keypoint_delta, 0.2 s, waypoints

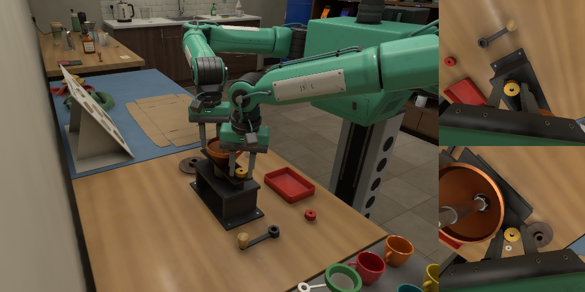R -21 420 775, 3 100 -5, -99 4 14, 33. L 56 422 634, -3 100 5, -99 -4 14, 33. Base. Camera 568, 0 48 88, 100 -1 0

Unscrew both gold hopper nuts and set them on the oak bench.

R497495503504499492505501498 L502495497497499509496501502 B500500500
